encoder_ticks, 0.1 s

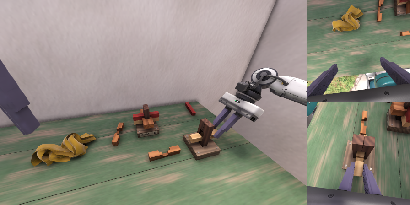R joints 107 81 -97 97 -57 90 -71, 402 -353 74, 0 50 -87, 100 0 -1, 23. L joints 156 43 -116 99 -41 105 -127, 340 220 283, 0 0 -100, 0 -100 0, 128. Torso joints 207. Base. Camera 158 -23 402, 84 -22 -49, -25 -97 0
3268,2974,941,3156,1395,3077,1240,23,3823,2534,731,3179,1579,3247,598,128,207,0,0,2048

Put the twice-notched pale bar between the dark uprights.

3281,2971,924,3163,1398,3067,1247,0,3823,2534,731,3179,1579,3247,598,128,207,0,0,2048
